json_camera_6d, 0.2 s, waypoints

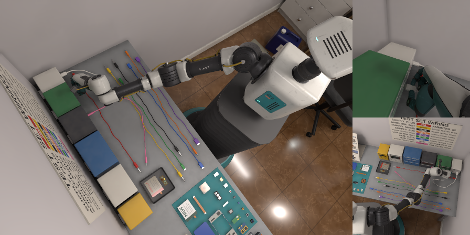R -497 -134 1099, -51 47 72, -55 -82 14, 3, tips 14 35 106, 18 61 108, 7 45 63, -10 43 56, -22 42 51. Base. Camera 1118, 18 -29 -94
{"arm": {"position": [-0.497, -0.134, 1.099], "rotation": [-0.658, 0.326, -0.678, -0.551, -0.823, 0.139], "gripper": 0.003, "thumb": [0.014, 0.035, 0.106], "index": [0.018, 0.061, 0.108], "middle": [0.007, 0.045, 0.063], "ring": [-0.010, 0.043, 0.056], "little": [-0.022, 0.042, 0.051]}, "base": [0.000, 0.000, 0.000]}

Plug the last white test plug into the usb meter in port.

{"arm": {"position": [-0.497, -0.129, 1.097], "rotation": [-0.646, 0.345, -0.681, -0.572, -0.810, 0.132], "gripper": 0.000, "thumb": [0.019, 0.052, 0.096], "index": [0.021, 0.044, 0.097], "middle": [0.007, 0.045, 0.062], "ring": [-0.010, 0.043, 0.056], "little": [-0.021, 0.041, 0.051]}, "base": [0.000, 0.000, -0.001]}
